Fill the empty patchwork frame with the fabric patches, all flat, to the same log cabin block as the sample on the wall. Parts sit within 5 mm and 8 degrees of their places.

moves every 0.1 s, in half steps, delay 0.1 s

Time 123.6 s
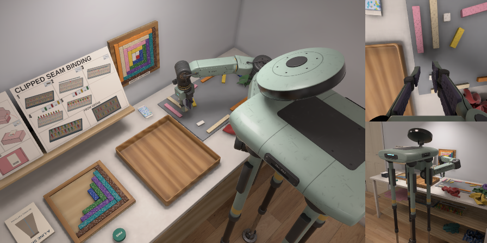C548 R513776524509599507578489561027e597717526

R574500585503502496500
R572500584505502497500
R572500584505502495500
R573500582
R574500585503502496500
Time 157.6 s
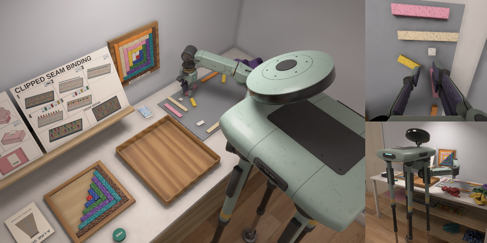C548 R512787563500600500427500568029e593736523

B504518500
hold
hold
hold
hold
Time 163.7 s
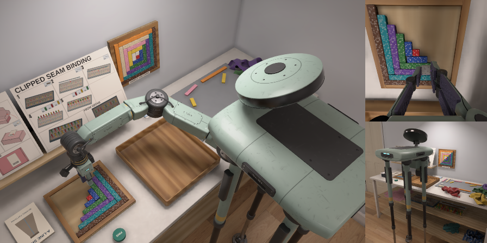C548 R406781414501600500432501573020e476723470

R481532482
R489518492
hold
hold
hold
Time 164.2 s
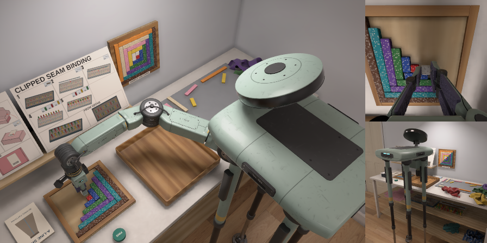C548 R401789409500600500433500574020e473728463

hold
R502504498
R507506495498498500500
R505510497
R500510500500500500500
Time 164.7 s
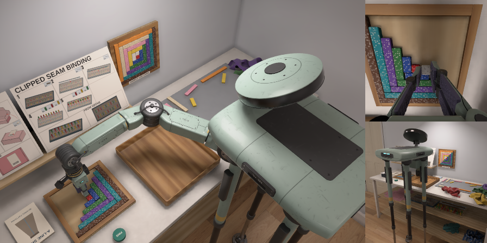C548 R402790408500600500432500573020e473728464

R498512500
R502512500
R508510500
R512504500
hold
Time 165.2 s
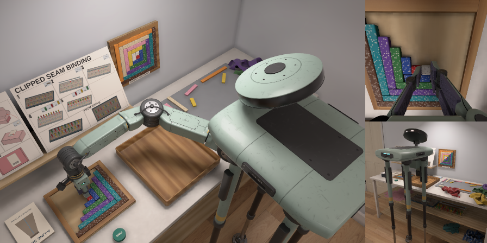C548 R402792408500600500432500574020e473729465

hold
R500500500
hold
R500500500500500500510
R500500500500500500508
hold
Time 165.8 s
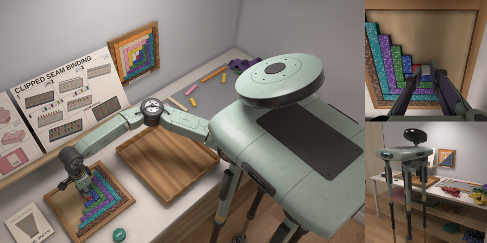C548 R403792408500600500432500574021e473729466

hold
R500498500
R500484500
R502468502
R515456517
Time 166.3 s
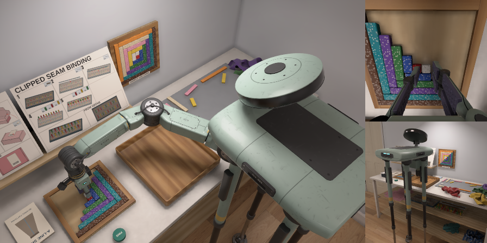C548 R403791408500600500432500574029e473728466

R530452535
R546448554500502500500
R560450567
R568464575500504498500
R574484578
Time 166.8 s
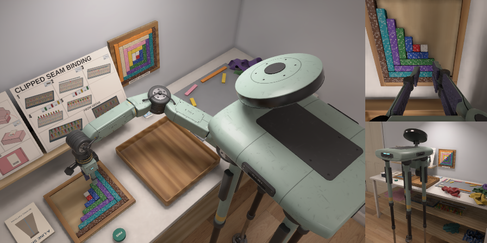C548 R412778419499600500433499574029e481720478

R577494581498502498500
R579498582498502498500
R580500580500504498500
R582502580e585504571
R584502579500502498500
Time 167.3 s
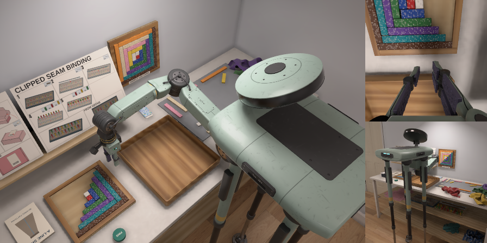C548 R433776441499600500435500576029e501717501

R582500576498502498500
R583500574
R587502575500502498500
R587502573500504498500
R587500573
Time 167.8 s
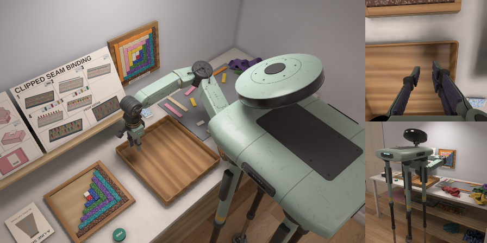C548 R455776461499600500436500577029e528718516

R587500571500502498500
R591500572500502498500
R590500568500502498500
R589502565500502498500
R591502566500504498500
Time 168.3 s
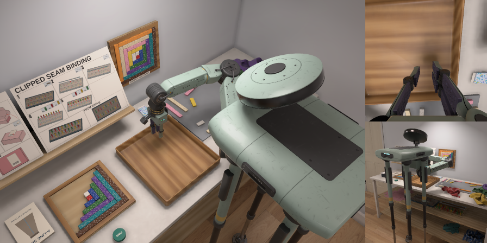C548 R479776480499600500438500579029e560721522

R593500566
R591500566500502498500
R589502563500502498500e606532469
R593504562
R594510560500502498500e605510446
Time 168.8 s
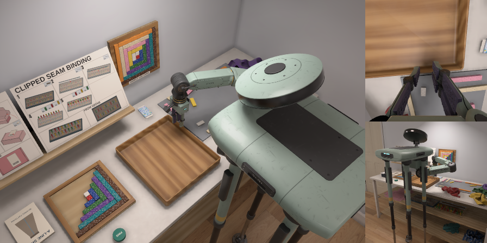C548 R504776498499600500440500580029e592728516

R590528557500504498500e596498438
R581544551e581512443
R561548539500502500500e558532459
R545544530
R525530517
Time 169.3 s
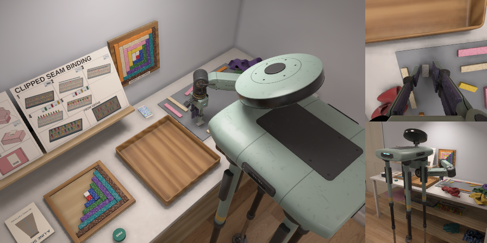C548 R526784512499600499442500582029e616733502

R511514508
R504504503
hold
hold
R502518498
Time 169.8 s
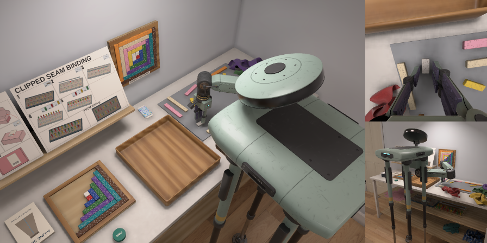C548 R530789515500600500442500582029e619736500

R504536499
R502536500
R500522500
R500510500
R500504500
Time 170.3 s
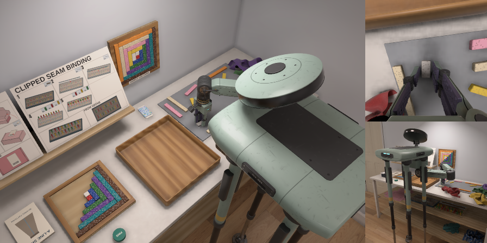C548 R531795515500600500442500582029e620739499

hold
R500500500500500500482
hold
hold
hold
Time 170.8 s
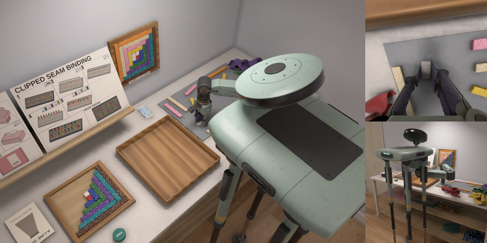C548 R531796515500600500442500582021e620740499

hold
hold
hold
hold
hold
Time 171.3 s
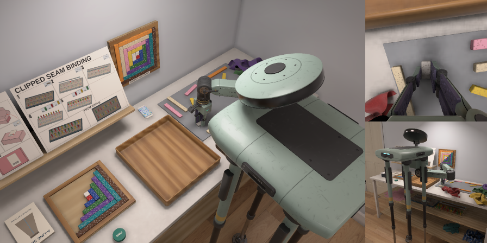C548 R531796515500600500442500582020e620740499

hold
R500478500
R496456497
R484446489500492498500
R467444481500484498500
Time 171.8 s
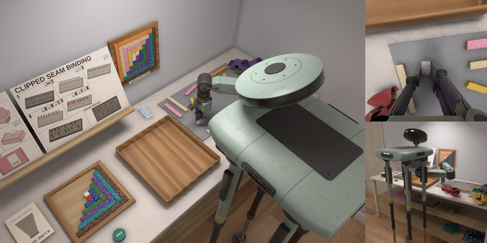C548 R530789514500600500442500581020e620737499

R449440469500478500500
R435438458498474500500
R423452449498472500500
R413472445498472500500
R408488440500470502500
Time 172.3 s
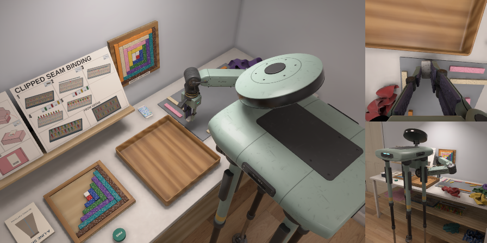C548 R513775503501600500425500566020e605727509

R409498438500470502500
R407502436500470502500
R407502436500472500500
R409500436500472502500
R409500434500470502500
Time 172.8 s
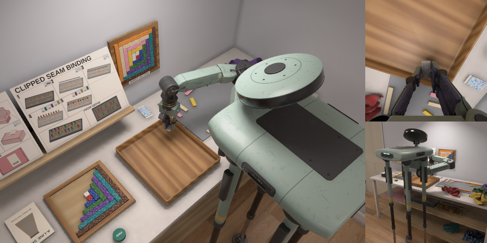C548 R489774487501600500410501543020e575721520

R410500432500470502500
R412500433500472502500
R412500431500470502500
R412500431500470502500
R413500429500470502500
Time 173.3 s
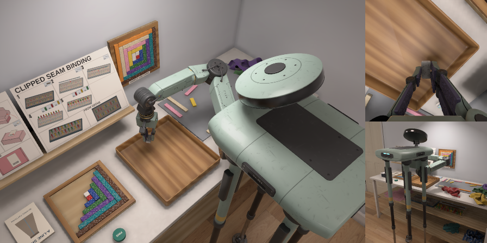C548 R465774468501600500401501516020e542719520

R413500427500470502500
R413500427500472502500
R417500428500472502500
R417500426500470502500
R418500424500470502500
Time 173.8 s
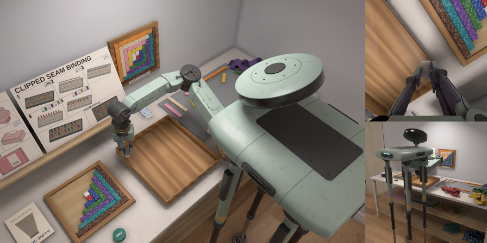C548 R442774448501600500401501489020e512719509

R420500424500472502500
R422502425500472502500
R424502425500472502500
R420502420500470502500
R423506419500470502500
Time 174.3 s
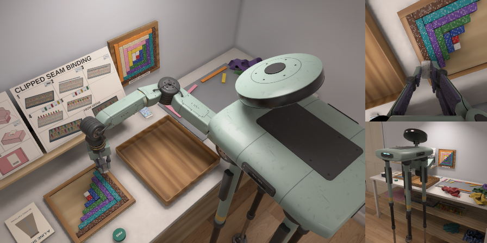C548 R421774427501600500407501463020e489721490

R427516420500470502500
R433538427500470502500
R440556435499472504500
R453560450499474504500
R466550465500480502500
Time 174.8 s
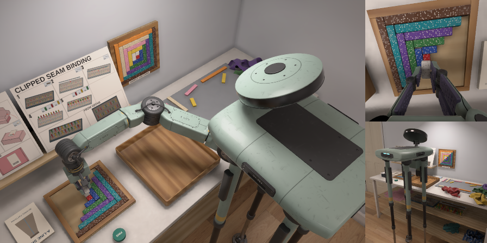C548 R403783407501600500421501439020e473727465

R479534481500486502500
R491518492
R498506500
hold
hold
R500500502
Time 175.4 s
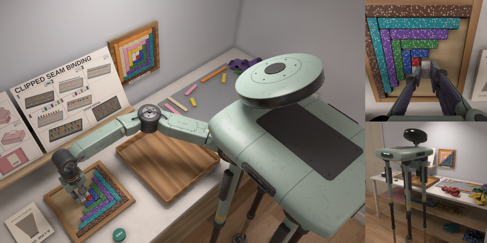C548 R399789402500600500426500433020e471731459

hold
R500500502
R500500502
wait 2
R500506500500498500500
R500514500
R500516500
R502514500
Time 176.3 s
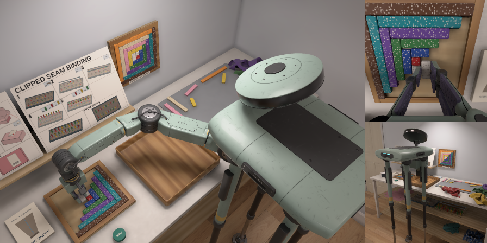C548 R399790403500600500427500432020e470732459

R506510499
R510506500
hold
hold
hold
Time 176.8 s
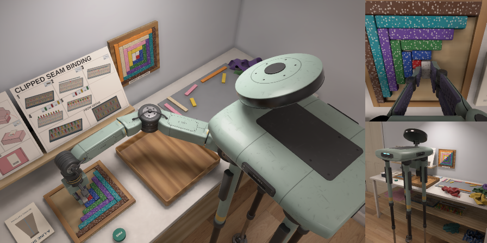C548 R401793403500600500427500432020e471733461

hold
hold
R500500498
hold
R500500498
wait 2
R500500500502500500510
R500500500502500500508
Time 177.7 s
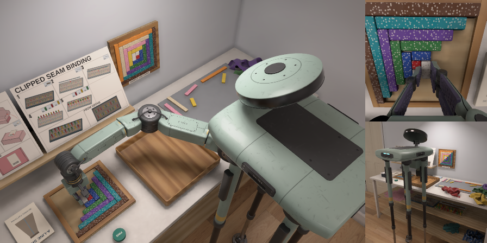C548 R401792403500600500427500432020e471733460

R500500500500500500500
hold
R500498500
R500484500
R502468502
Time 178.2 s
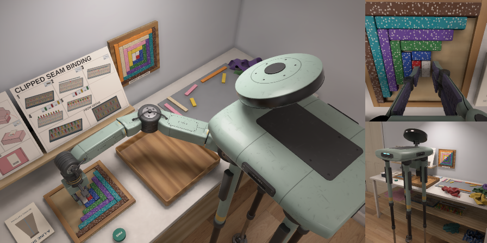C548 R401792403500600500427500432029e471733460

R513458517500502500500
R528454534500504500500
R542448554500506500500
R554448566500506498500
R560464576500506498500
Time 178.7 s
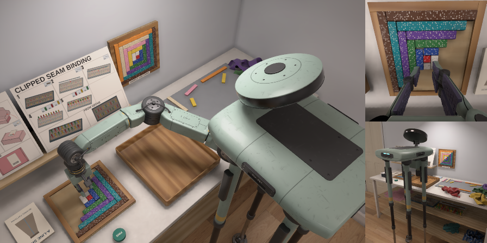C548 R406781409499600500425500434029e475726469

R565482581500508498500
R568494587500508498500
R568498586498508498500
R567500583498506498500
R568502586500506498500
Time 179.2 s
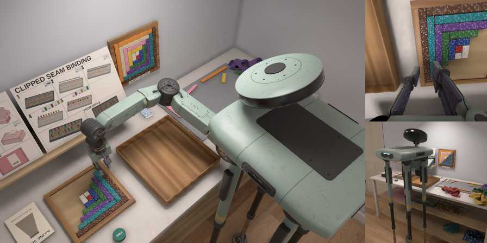C548 R423776431499600500421499439029e490722492

R570502588500508498500
R568500586500508498500
R568500586500508498500
R568500586500506498500
R568500586500506498500
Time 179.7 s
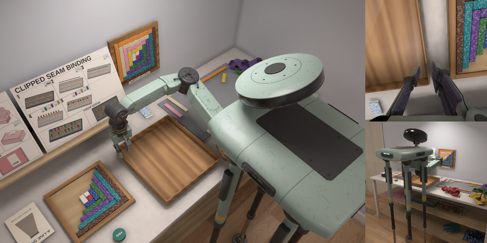C548 R442776454499600500417499445029e512722510

R568502586500508498500e594514542
R568502586500508498500
R568500586500506498500
R568500586500506498500
R568500586500508498500
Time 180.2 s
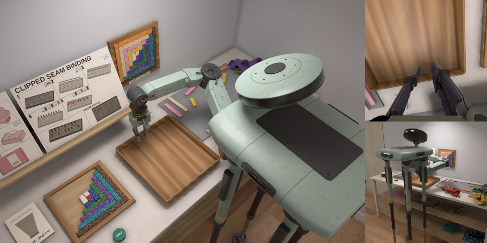C548 R460776477499600500414500450029e538725521

R567500583500508498500
R568500586500508498500
R569500584500506498500
R567500583500506500500
R567500583500508500500e585492485
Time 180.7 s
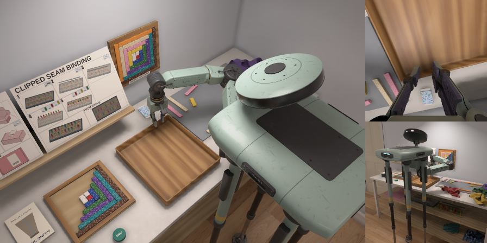C548 R478776500500600500410500456029e565729523

R566502585500508498500e580478480
R566500585502506498500e574484478
R568500586502506500500
R567500583500508500500
R565502583500508498500
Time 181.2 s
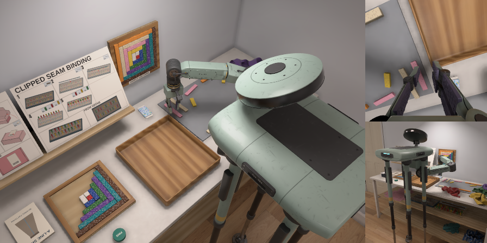C548 R497776523499600500408500462029e586728519

R567506583500508498500
R567512583500506500500
R562528578502506500500
R557544571502508498500
R546550556
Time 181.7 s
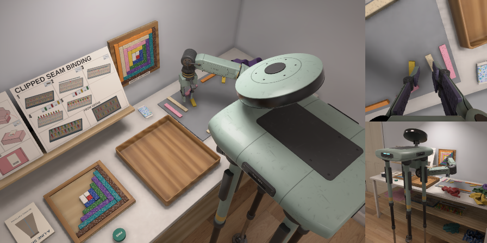C548 R514779545499600499405499468029e598732514

R533542539502504500500
R518528522502504500500
R508514512
hold
R500502500
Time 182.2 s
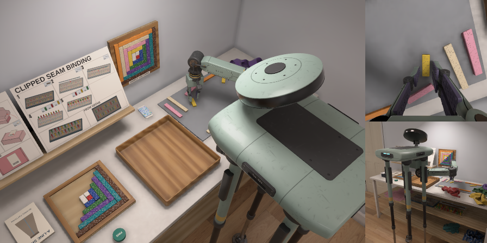C548 R522788555500600500404500472029e602736513

hold
hold
R500518500
R500536500
R500534500
R500522500
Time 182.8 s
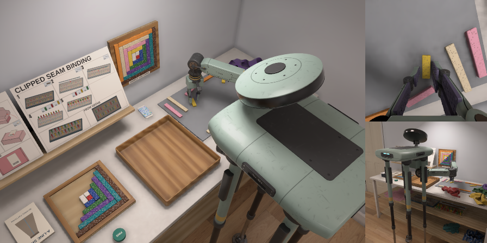C548 R522792555500600500404500472029e602738513

R500510500
R500504500
R500502500
R500502500500500500482
hold
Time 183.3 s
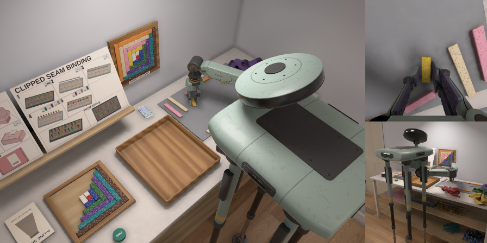C548 R522796555500600500404500472029e602740513

hold
hold
hold
hold
hold
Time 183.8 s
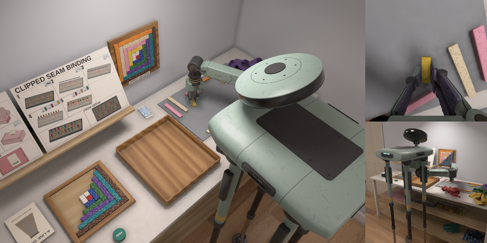C548 R522796555500600500404500472021e602740513

hold
hold
hold
R500478500
R498456498
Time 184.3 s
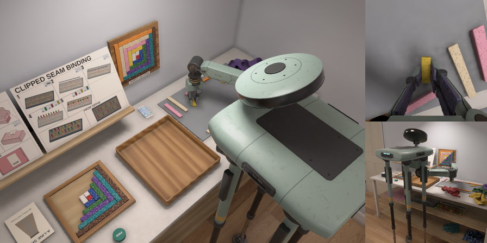C548 R522796555500600500404500472020e602740513

R487444485500504500500
R474444470498510500500
R458438455498514500500
R447436440500516500500
R436448425500518498500
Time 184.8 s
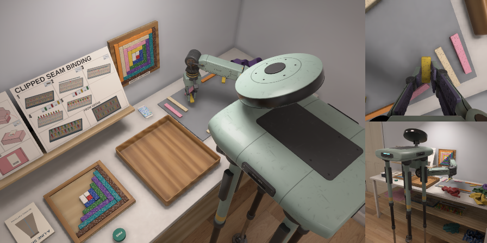C548 R517782549500600500402500478020e599732514

R429472420498518500500
R425490417498518500500
R427498418500518502500
R426500415500518502500
R426500415498518502500
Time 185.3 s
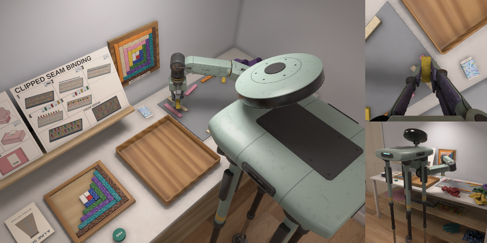C548 R498774527501600501400501495020e587724518

R424500415498518500500
R424500413500518500500
R424500413500518502500
R426500415500518502500
R426500415498518502500
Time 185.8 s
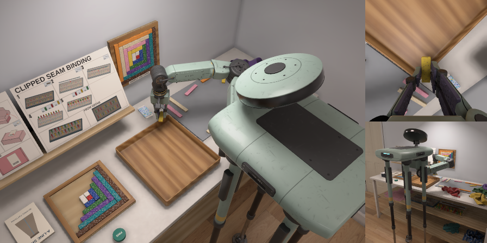C548 R478774504501600501401501512020e566719521

R424500415500518502500
R427500418500516502500
R428500416500516500500
R426500415500518500500
R425500417500518502500
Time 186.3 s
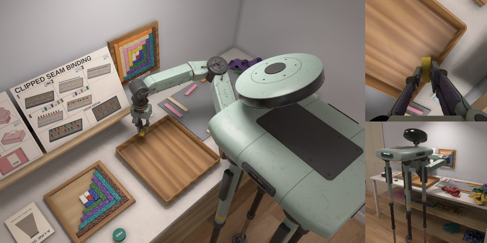C548 R458774481501600500404501528020e539714518

R424498415500518502500
R424500413500518502500e405500458
R426500415500518502500e404526460
R426500415500518502500e404528452
R426500415500518502500
